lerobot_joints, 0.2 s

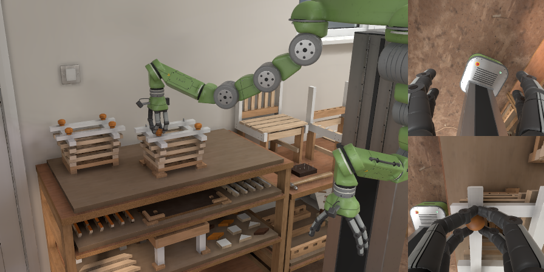R joints 47 49 2 60 122 145 164, 476 -620 227, 0 0 -100, 2 -100 0, 0, tips 20 -2 144, 18 7 145, -18 11 146, -18 -12 146. L joints -2 -29 4 133 127 139 -121, 265 190 89, 0 0 -100, 34 -94 0, 126, tips 18 74 147, 18 -74 147, -18 -74 147, -18 74 147. Torso joints 787. Base. Camera 1137 894 770, -48 -82 -33, -86 50 1
{"right_j1.pos": 46.9, "right_j2.pos": 49.0, "right_j3.pos": 1.7, "right_j4.pos": 60.5, "right_j5.pos": 122.1, "right_j6.pos": 145.1, "right_j7.pos": 164.3, "right_grip.pos": 0, "right_thumb_x.pos": 20.2, "right_thumb_y.pos": -1.6, "right_thumb_z.pos": 143.6, "right_index_x.pos": 18.4, "right_index_y.pos": 6.8, "right_index_z.pos": 145.4, "right_middle_x.pos": -18.4, "right_middle_y.pos": 10.8, "right_middle_z.pos": 145.6, "right_ring_x.pos": -18.4, "right_ring_y.pos": -12.0, "right_ring_z.pos": 146.3, "left_j1.pos": -1.9, "left_j2.pos": -28.6, "left_j3.pos": 3.9, "left_j4.pos": 133.3, "left_j5.pos": 126.7, "left_j6.pos": 139.2, "left_j7.pos": -121.3, "left_grip.pos": 100, "left_thumb_x.pos": 18.4, "left_thumb_y.pos": 74.0, "left_thumb_z.pos": 146.6, "left_index_x.pos": 18.4, "left_index_y.pos": -74.1, "left_index_z.pos": 146.5, "left_middle_x.pos": -18.4, "left_middle_y.pos": -74.1, "left_middle_z.pos": 146.5, "left_ring_x.pos": -18.4, "left_ring_y.pos": 74.1, "left_ring_z.pos": 146.5, "t1.pos": 786.7, "forward.pos": 0.0, "left.pos": 0.0, "turn_left.pos": 0.0}

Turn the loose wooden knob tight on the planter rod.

{"right_j1.pos": 46.8, "right_j2.pos": 48.6, "right_j3.pos": 1.9, "right_j4.pos": 61.1, "right_j5.pos": 121.9, "right_j6.pos": 145.4, "right_j7.pos": 165.7, "right_grip.pos": 0, "right_thumb_x.pos": 18.2, "right_thumb_y.pos": 1.9, "right_thumb_z.pos": 142.1, "right_index_x.pos": 18.4, "right_index_y.pos": -5.2, "right_index_z.pos": 139.9, "right_middle_x.pos": -18.4, "right_middle_y.pos": -1.2, "right_middle_z.pos": 140.1, "right_ring_x.pos": -18.4, "right_ring_y.pos": 3.1, "right_ring_z.pos": 139.8, "left_j1.pos": -1.8, "left_j2.pos": -28.6, "left_j3.pos": 3.9, "left_j4.pos": 133.3, "left_j5.pos": 126.7, "left_j6.pos": 139.1, "left_j7.pos": -121.3, "left_grip.pos": 100, "left_thumb_x.pos": 18.4, "left_thumb_y.pos": 74.0, "left_thumb_z.pos": 146.6, "left_index_x.pos": 18.4, "left_index_y.pos": -74.1, "left_index_z.pos": 146.5, "left_middle_x.pos": -18.4, "left_middle_y.pos": -74.1, "left_middle_z.pos": 146.5, "left_ring_x.pos": -18.4, "left_ring_y.pos": 74.1, "left_ring_z.pos": 146.5, "t1.pos": 786.8, "forward.pos": 0.0, "left.pos": 0.0, "turn_left.pos": 0.0}
